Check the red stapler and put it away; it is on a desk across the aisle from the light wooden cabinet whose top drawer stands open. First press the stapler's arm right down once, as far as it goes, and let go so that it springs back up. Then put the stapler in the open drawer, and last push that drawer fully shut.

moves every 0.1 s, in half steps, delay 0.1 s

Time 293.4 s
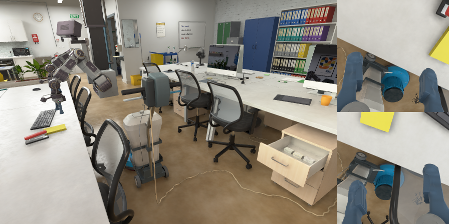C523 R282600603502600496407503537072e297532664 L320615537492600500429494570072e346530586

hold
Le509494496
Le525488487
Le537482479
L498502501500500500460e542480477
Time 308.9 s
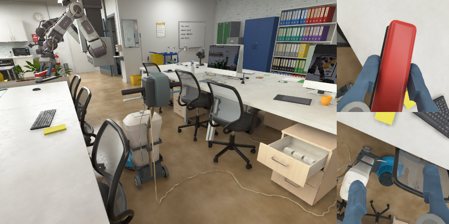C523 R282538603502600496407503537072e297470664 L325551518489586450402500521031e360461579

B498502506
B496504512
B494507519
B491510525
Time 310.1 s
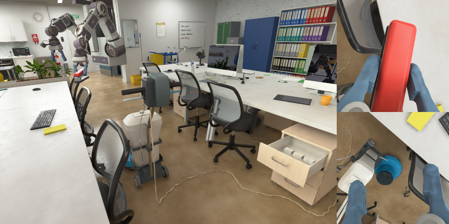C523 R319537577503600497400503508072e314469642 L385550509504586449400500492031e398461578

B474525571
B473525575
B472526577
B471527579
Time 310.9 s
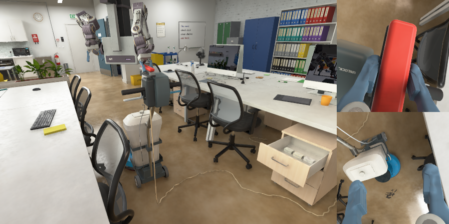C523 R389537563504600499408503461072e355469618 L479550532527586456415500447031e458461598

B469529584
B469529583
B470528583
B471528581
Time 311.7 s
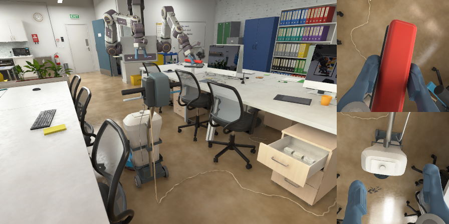C523 R461537583504600500437503422072e405469616 L555550599545586474450500413031e505461648

B476523565
B478522561
B480520557
B482518551
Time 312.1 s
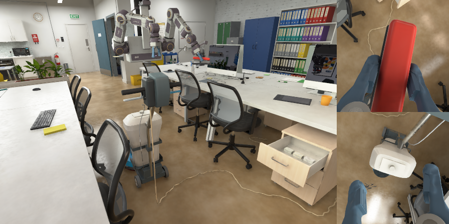C523 R486537601504600501454503411072e425469622 L575550635549586483468500405031e516461674

B484516546
B486514540
B488512534
B491511528
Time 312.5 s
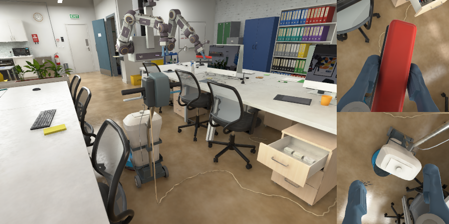C523 R500537616504600502466503406072e437469629 L584550661551586490481500402031e521461693

B493508522
B495506516
B497503509
hold
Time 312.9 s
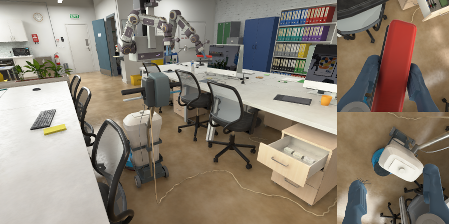C523 R506537623504600502472503404072e443469632 L587550673551586493487500401031e522461702

hold
hold
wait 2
B501501499
B505505497
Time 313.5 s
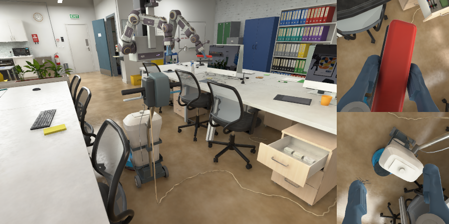C523 R506537623504600502472503404072e444469633 L587550673551586493488500401031e522461703

B509510494
B513515491
B517519488
B522523485
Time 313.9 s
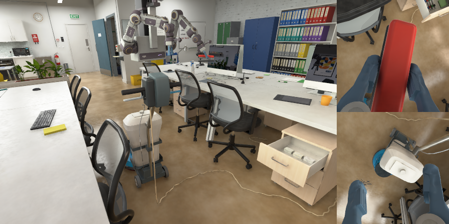C523 R510537621504600502470503405072e448469632 L591550670551586493486500401031e527461701

B526527482
B529531480
B532534477
B535538475
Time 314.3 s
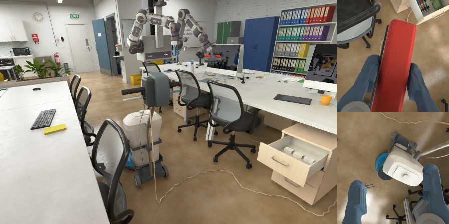C523 R521537616504600502465503406072e460469630 L605550661551586490481500402031e543461695

B539541473
B542543472
B544545470
B545548469
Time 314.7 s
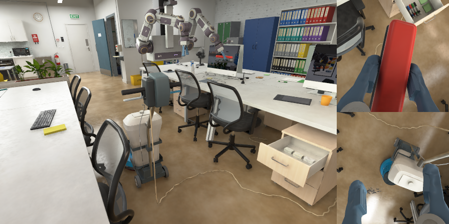C523 R538537607504600501458503409072e478469626 L626550645550586486473500404031e566461683

B547550467
B549551466
B550551466
B550552466
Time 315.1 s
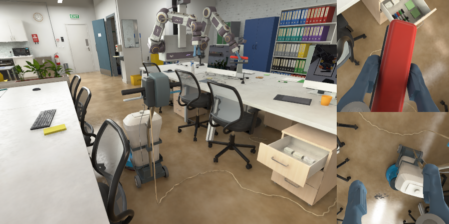C523 R558537594504600501449503414072e500469618 L649550623548586481463500407031e594461667

B550553466
B550552465
B550551466
B549550467
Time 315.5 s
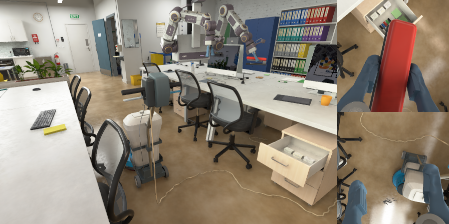C523 R578537578504600501440503420072e523469608 L671550597546586476454500411031e621461647

B547550467
B545548468
B543545470
B541543472
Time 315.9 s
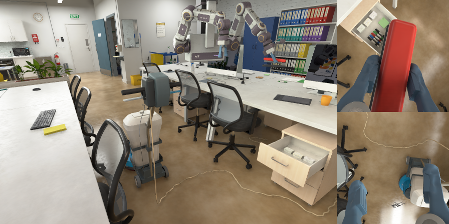C523 R595537560504600500432503426072e543469597 L690550570543586472445500416031e644461625

B539540474
B535537476
B532534478
B528531480
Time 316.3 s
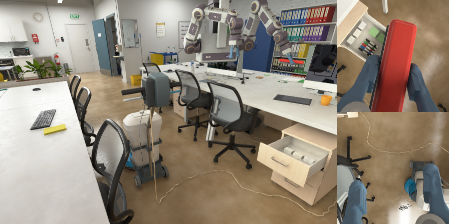C523 R607537545504600500427503432072e559469585 L703550547541586468438500421031e662461606

B525527482
B521522485
B517518488
B512514491
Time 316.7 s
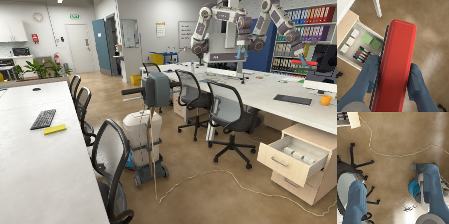C523 R615537534504600500423503436072e569469577 L710550531539586466434500425031e673461592

B508509494
B504504497
hold
hold
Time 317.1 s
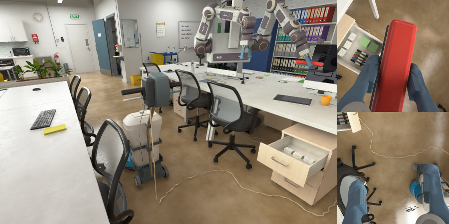C523 R617537531504600499422503438072e572469575 L713550525538586465433500426031e677461587

hold
hold
hold
R500504500 L500502500
R500510500e500510500 L500510500e500510500
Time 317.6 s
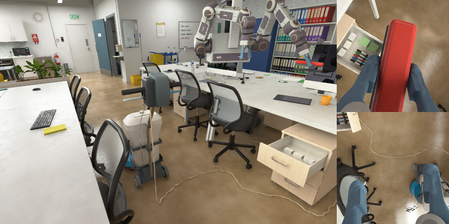C523 R617537531504600499422503438072e572469575 L713550526538586465433500426031e677461587

R500518500e500520500 L500518500e499518502
R500526500e502528501 L500526500e499528502
R500534500e502536501 L500534500e499536502
R500544500e500544500 L500542500e500544503
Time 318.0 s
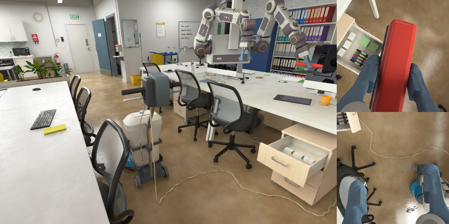C523 R617541531504600500422503438072e572472574 L713554526538586465433500426031e677464587

R500552500e500552500 L500550500e500550500
R500560500e500556497 L500558500e501554498
R500566500e499558494 L500564500e502558494
R500564500e498558496 L500564500e502558494
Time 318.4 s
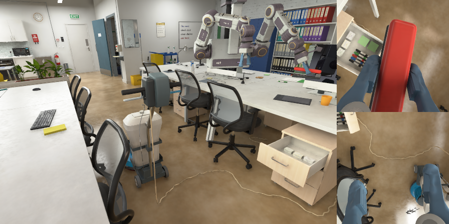C523 R617549531504600499422503438072e572480574 L713562525538586465433500426031e677471587

R500558500e498556499 L500558500e500556497
R500558500e500556500 L500556500e498556499
R500556500e500556500 L500556500e499556502
R500556500e500558500 L500556500e499556502
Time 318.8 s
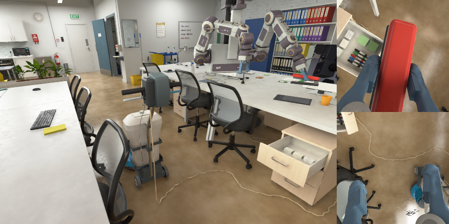C523 R617559531504600500422503438072e572489574 L713572526538586465433500426031e677481586

R500556500e500558500 L500556500e500556503
R501558498e500558500 L500556500e499556502
R501556498e502556501 L500554500e500556503
R500556500e500556500 L500554500e499556502
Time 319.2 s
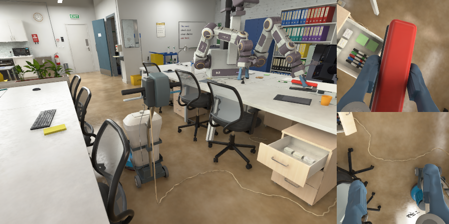C523 R617568531504600500422503438072e572498574 L713581526538586465433500426031e677490586

R500554500e500556500 L500554500e500556503
R500556500e500556500 L500556500e500556500
R500556500e500556500 L500556500e500556500
R500556500e500556500 L500554500e499556502
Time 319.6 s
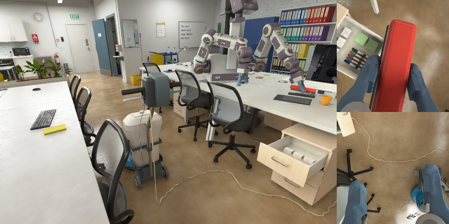C523 R617577531504600499422503438072e572507574 L713591526538586465433500426031e677499586

R500558500e500556500 L500556500e500556500
R500556500e500556500 L500554500e499556502
R500556500e500556500 L500554500e499556502
R500554500e500556500 L500552500e500556503
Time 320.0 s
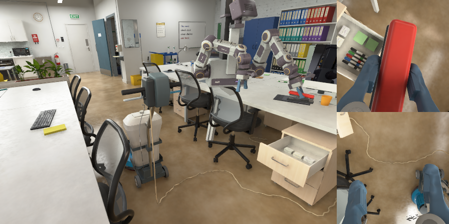C523 R617587531504600499422503438072e572516574 L713600526538586465433500426031e677508586

R500556500e500556500 L500556500e500556500
R500556500e500556500 L500556500e500556500
R500554500e502556501 L500554500e499556502
R500556500e500556500 L500554500e499556502
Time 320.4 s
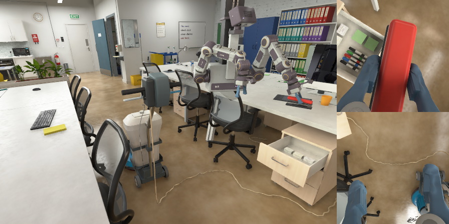C523 R617596531504600499422503438072e572525574 L713609526538586465433500426031e677517586

R500554500e502556501 L500554500e499556502
R500556500e500556500 L500556500e500556500
R501558498e500556500 L500556500e500556500
R501558498e501556498 L500556500e500556500
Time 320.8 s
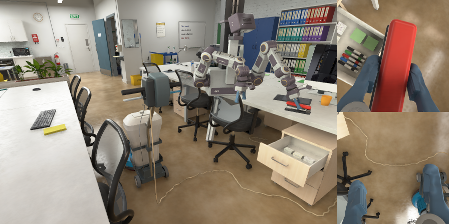C523 R617605531504600499422503438072e572535574 L713618526538586465433500426031e677526586

R500558500e501556498 L500556500e500556500
R500556500e500556500 L500554500e500556500
R500554500e500556500 L500552500e500554503
R500554500e500556500 L500554500e500554503
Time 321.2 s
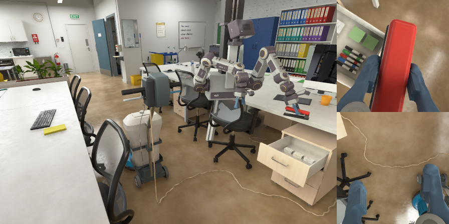C523 R617614531504600500422503438072e572544574 L713627526538586465433500426031e677536586

R500554500e500556500 L500554500e499556502
R500556500e500556500 L500556500e500556500
R500556500e500556500 L500556500e500556500
R500556500e500556500 L500554500e500556500
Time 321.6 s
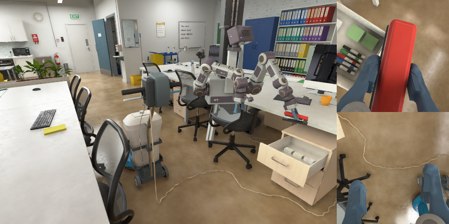C523 R617623531504600500422503438072e572553574 L713636526538586465433500426031e677545586

R500556500e500556500 L500554500e499556502
R500552500e500556503 L500550500e499554504
R500546500e502554504 L500546500e497554508
R500538500e503548507 L500538500e499548509
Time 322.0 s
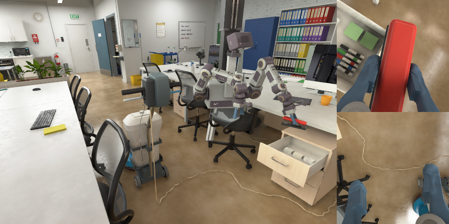C523 R617632531504600499422503438072e572562574 L713645526538586465433500426031e677554586

R500530500e502536504 L500530500e498536506
R501522498e502524501 L500520500e500524503
R501514498e500514500 Le500514500
hold
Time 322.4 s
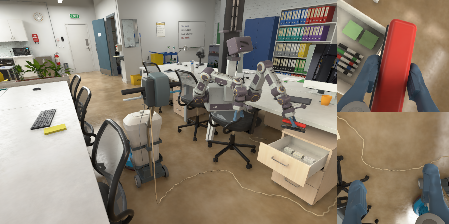C523 R617636531504600499422503438072e572568575 L713649526538586465433500426031e677560587

L500502500
hold
hold
L510514507500490500500
L522526514500480500500
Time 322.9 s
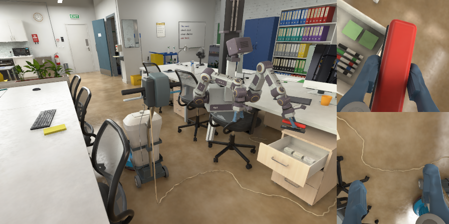C523 R617637531504600499422503438072e572569575 L713650526538586465433500426031e677561587

L535544523500468500500
L545554530500458500500
L550560533500452500500
L552564534500450500500
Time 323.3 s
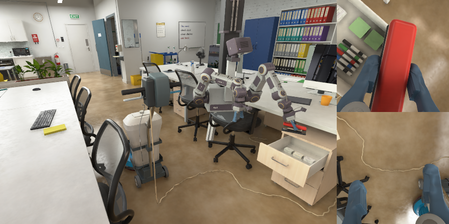C523 R617637531504600499422503438072e572569575 L718657529543586473447500415031e678563582

L552564534500450500500
L553564536501450498500
L553564536501450498500
L552564537501450498500
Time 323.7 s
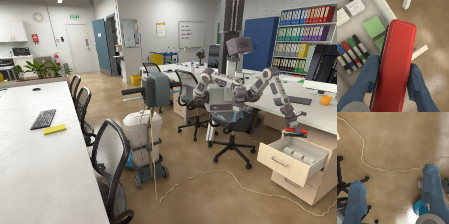C523 R617637531504600499422503438072e572569575 L727667535549586486473500404031e682569573

L550564536500450500500
L550564536500450500500
L550566536500450500500
L550566536500450500500
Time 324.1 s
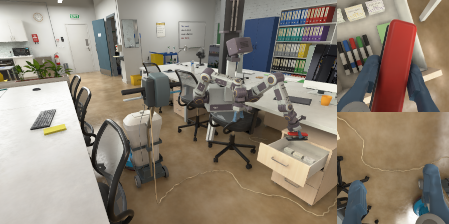C523 R617637531504600499422503438072e572569575 L735678540551586501501500400031e687577565

L550566536500450500500
L549564535498450499500
L546566533500450500500
L539570531500452500500
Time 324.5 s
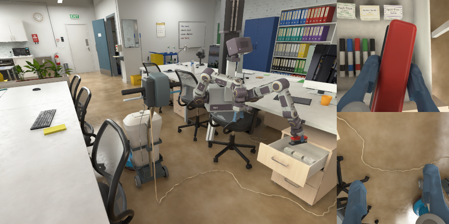C523 R617637531504600499422503438072e572569575 L743689546549586515529500404031e695587560

L536584526500462500500
L531598522500474500500
L524614517
L516622512e525610486
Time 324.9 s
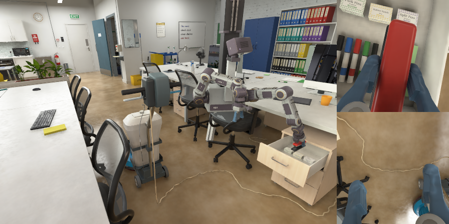C523 R617637531504600499422503438072e572569575 L749703550545586525548501412031e701600556

L511624508e517614490
L507618505e510610497
L505600503
L502580501
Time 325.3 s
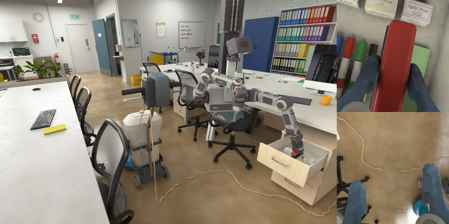C523 R617637531504600499422503438072e572569575 L751723552545586526549501413031e704619554

L500564500
L498552499
L498536499
hold
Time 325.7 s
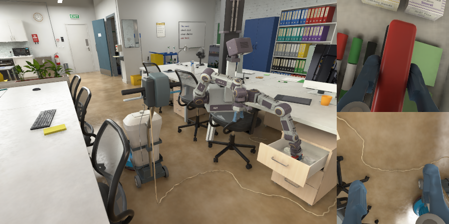C523 R617637531504600499422503438072e572569575 L751734552545586526549501413031e704631554

hold
hold
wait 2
L500504500
L499508502
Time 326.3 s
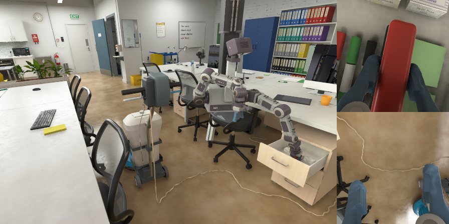C523 R617637531504600499422503438072e572569575 L751735552545586525549500413031e704634555

L497512500500500497500
L496512502
L497512500
L500512500
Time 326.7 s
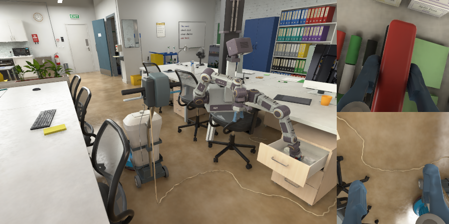C523 R617637531504600499422503438072e572569575 L751737552545585525549500413031e703635555

L500514500
L501514498
L500514500
L500514500
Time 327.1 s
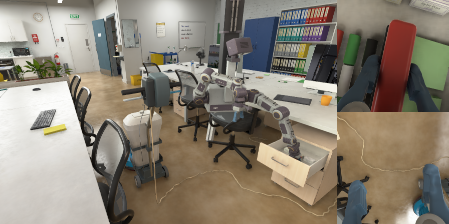C523 R617637531504600499422503438072e572569575 L751740552546585525549500413031e703638555

L500514500
L500514500
L500514500
L500514500
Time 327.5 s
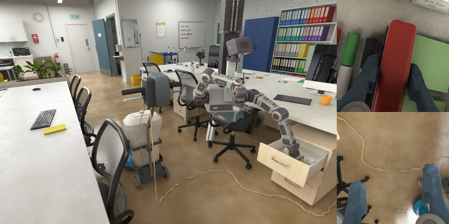C523 R617637531504600499422503438072e572569575 L751742552546585525549500413031e703641556

L500498500
hold
L500496500
hold
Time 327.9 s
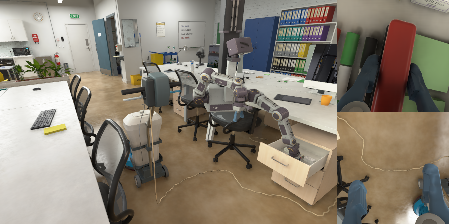C523 R617637531504600500422503438072e572569575 L751742552546585525549500413031e703641556

hold
hold
L500500500500500500521
hold
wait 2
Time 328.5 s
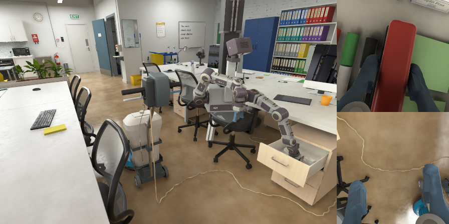C523 R617637531504600499422503438072e572569575 L751742552546585525549500413036e703641556

hold
hold
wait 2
L500476500
L500452500500500500460
